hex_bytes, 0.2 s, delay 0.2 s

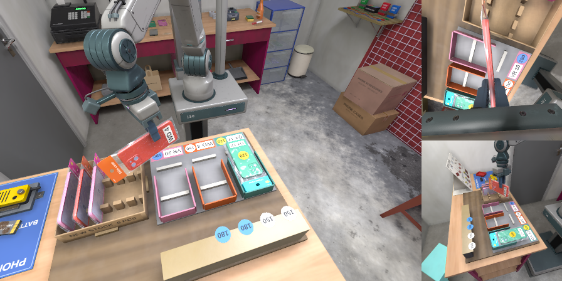R -155 375 379, 13 99 1, -65 8 75, 10. Base. Camera 595, -1 73 69, 100 1 0

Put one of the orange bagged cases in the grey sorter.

70F70F8FD8EA764441EF5800800800
